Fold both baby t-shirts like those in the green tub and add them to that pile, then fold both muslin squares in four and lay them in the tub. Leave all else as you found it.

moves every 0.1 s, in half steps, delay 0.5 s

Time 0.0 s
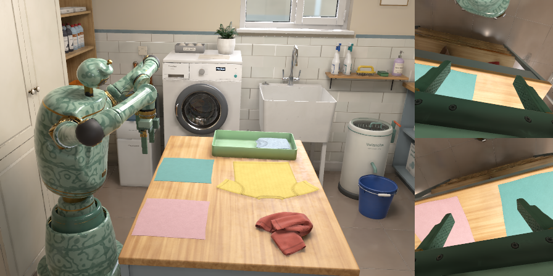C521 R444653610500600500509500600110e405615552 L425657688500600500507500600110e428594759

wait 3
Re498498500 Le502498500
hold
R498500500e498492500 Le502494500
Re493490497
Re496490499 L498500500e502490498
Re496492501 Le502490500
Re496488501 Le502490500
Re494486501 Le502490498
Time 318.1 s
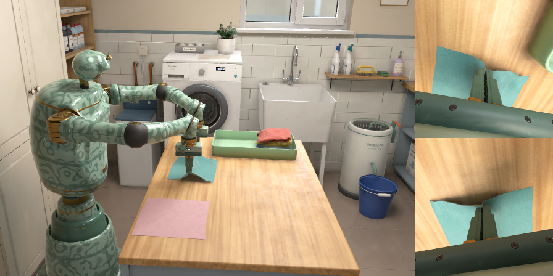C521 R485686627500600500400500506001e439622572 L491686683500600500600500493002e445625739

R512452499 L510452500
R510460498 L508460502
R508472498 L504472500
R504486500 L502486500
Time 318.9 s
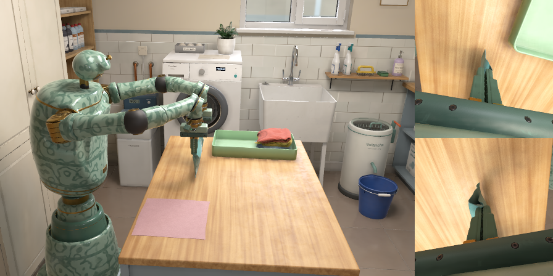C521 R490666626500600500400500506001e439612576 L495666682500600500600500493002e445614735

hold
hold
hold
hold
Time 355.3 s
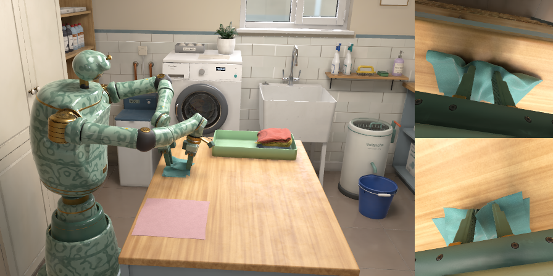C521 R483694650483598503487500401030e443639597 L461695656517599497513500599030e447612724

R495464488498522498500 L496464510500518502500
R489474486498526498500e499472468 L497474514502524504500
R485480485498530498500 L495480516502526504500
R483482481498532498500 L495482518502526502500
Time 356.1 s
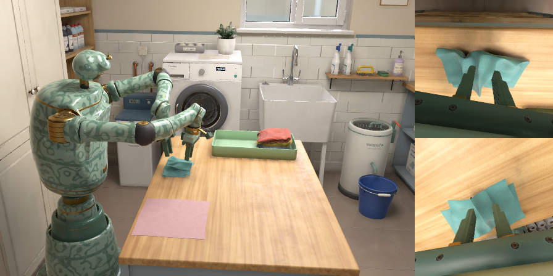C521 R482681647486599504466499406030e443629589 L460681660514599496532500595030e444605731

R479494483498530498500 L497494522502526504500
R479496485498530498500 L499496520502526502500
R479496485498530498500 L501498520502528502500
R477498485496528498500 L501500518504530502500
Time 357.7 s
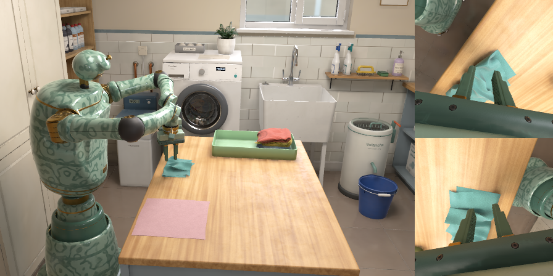C521 R463678633498600503405499470030e436616565 L459678677502600497594499535030e441613748

L498500504500508500500
R498498500
R498498500500500500500
hold
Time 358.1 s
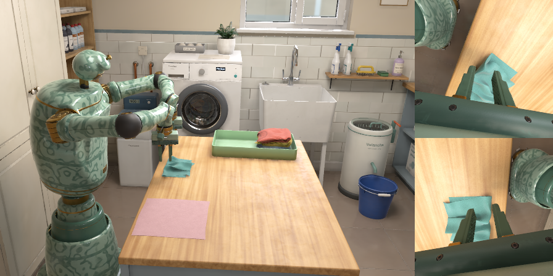C521 R458677631500600501400500490030e434612563 L460678680500600500599500513030e440615749

hold
hold
R512500503500502500500 L512500495500506500497
R526500507502504500500 L528500489500514500497
R542504508504506500500 L543504482498522500500
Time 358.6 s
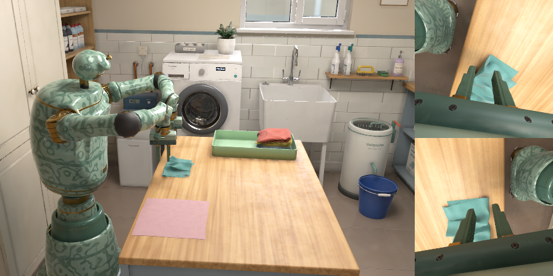C521 R457677631500600500400500494030e434611563 L460678681500600500600500509030e440615750

R553508512504506500500 L555506476496526498500
R553512514504506498500 L555512476496528498500
R551516514504508498500 L553518474496528498500
R549530514504508500500 L549530474496526498500
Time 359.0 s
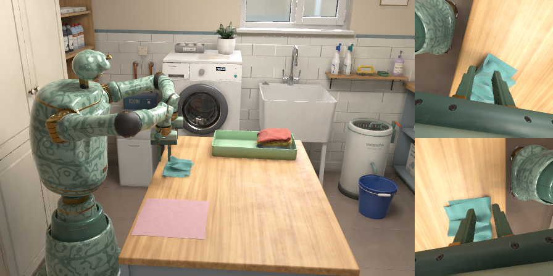C521 R460677631500600500400500495030e435612564 L463678680500600500600500504030e441616748

R547544516 L545542474496524496500
R537544514502504498500 L535544476496518496500
R525536511 L523536483498512498500
R510518504502502498500 L512518491500506498500
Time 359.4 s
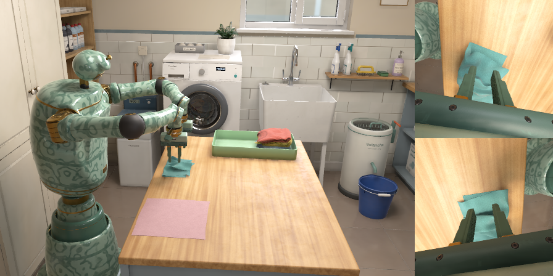C521 R471680634500600503400500501030e438616569 L475681674499600497599501483027e445622741

hold
hold
hold
R500504502 L498504500
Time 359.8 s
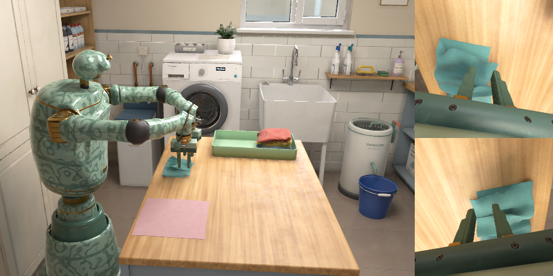C521 R480690637500600505400499504030e440623575 L483690669499600495595500469027e447630734

R498510500 L498510498
R498516500 L500516496
R498518500 L500518496
R498520500 L498520498
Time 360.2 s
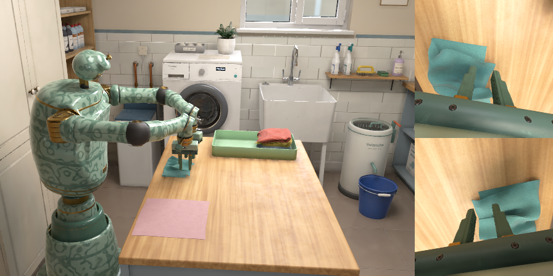C521 R480690637500600505400500505030e440624575 L483691669499600495595499468027e447631734

R498522500 L498520500
R498518500 L500516500
R498510500 L500512500
R498508500500500500497 L498506500
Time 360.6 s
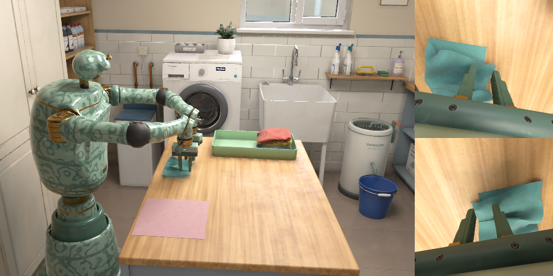C521 R480693637500600505400500505030e440626575 L483694669500600495595499468027e447633733

R500508500500500500496
hold
hold
hold
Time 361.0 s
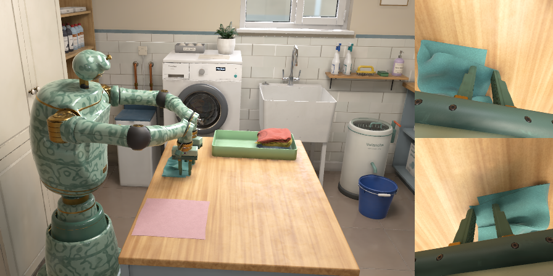C521 R480697637500600505400500505030e440628575 L483698669500600495595499468027e447635733

L500506500498500500500
hold
R500508500500500498503
hold
hold
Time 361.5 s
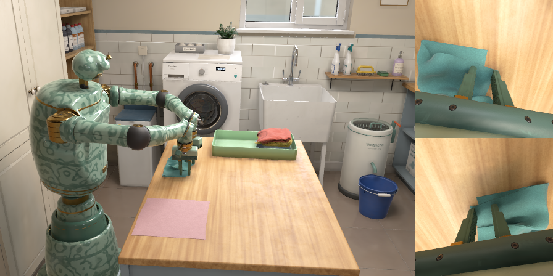C521 R480697637500600505400500505026e441628575 L483698669500600495595499468027e447635733

R500508500500500500497
R502508500500500500492 L502506498500500500493
R508508500 L506506498
R510508500 L508506498
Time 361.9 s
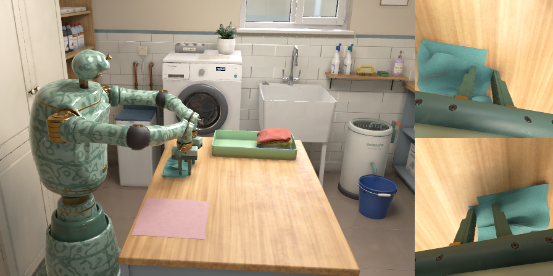C521 R480697637500600505400500505029e440628575 L483698669500600495595499468027e446635733

hold
hold
R502508498
hold
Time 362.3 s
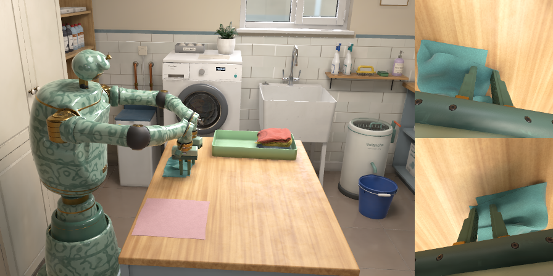C521 R480697637500600505400500505021e441628576 L483698668500600495595499468020e447635732

hold
L502506500
hold
hold
R508508498500500500490 L506506498500500500490
R512508497500500500490 L510506498500500500490
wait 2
L502506500
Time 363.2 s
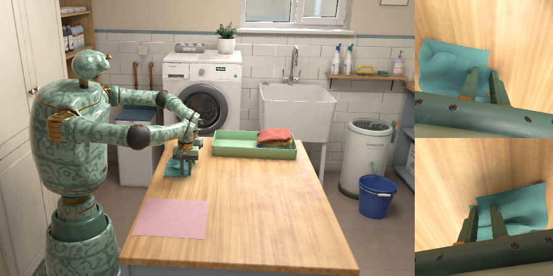C521 R481697637500600505400500505021e441628576 L484698668499600495595499468020e447635732

hold
hold
hold
R504508500500500500494 L504506498500500500495
R508508500500500500494 L506506498500500500495
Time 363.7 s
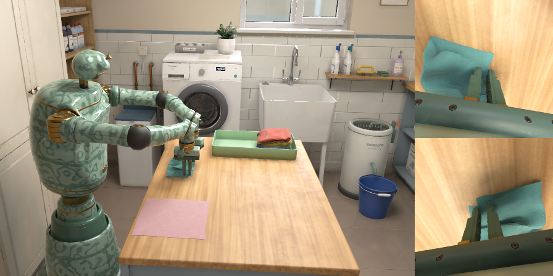C521 R482697637500600505400500504012e441629576 L485698668499600495595499468011e447635731

R506508498500500500495
hold
hold
hold
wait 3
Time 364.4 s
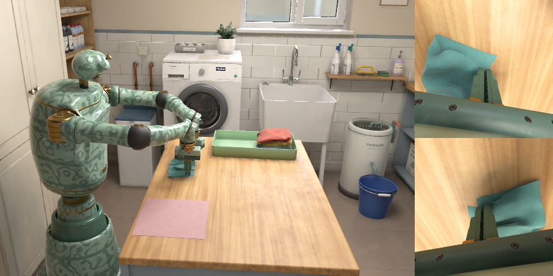C521 R483697637500600505400500504000e441629577 L486698667499600495595499468003e447635730

R500498500
R500492500
R500492500
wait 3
R506498500498502500525
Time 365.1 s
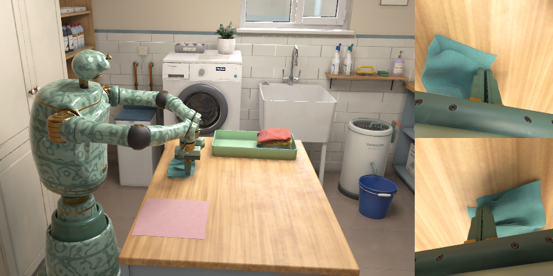C521 R483696637500600505400500504000e441628577 L486698667499600495595499468003e447635730

R510498500496504500500
R510500500496504500500
R510500500496504500500
hold
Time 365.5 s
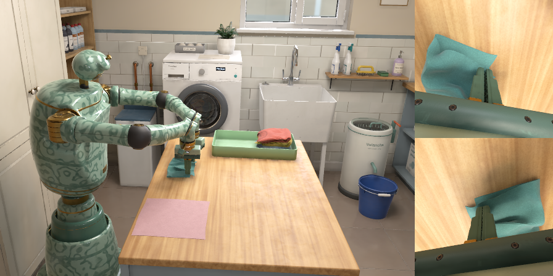C521 R483695637500600505400500504000e441628577 L486698667499600495595499468003e447635730

hold
hold
R500510500
R500518500
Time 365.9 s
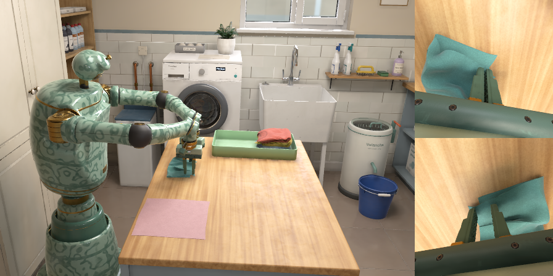C521 R485695637500600502400500507025e442628579 L486698667499600495595499468003e447635730

hold
R500508500
hold
hold
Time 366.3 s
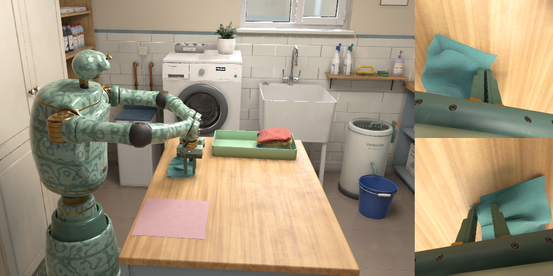C521 R485696637500600502400500508025e442628580 L486698667499600495595499468003e447635730

R498508500500500500496
R496508500
hold
hold
hold
